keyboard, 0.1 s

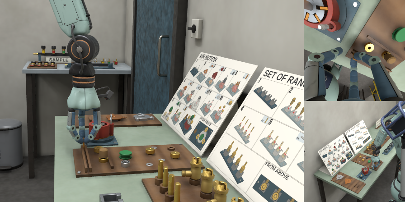R -177 329 961, 0 100 0, 28 0 -96, 22, tips 0 -41 147, 7 2 146, -7 2 146. Base. Camera 364, 1 22 98, 100 -4 0

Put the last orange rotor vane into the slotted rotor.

> x2
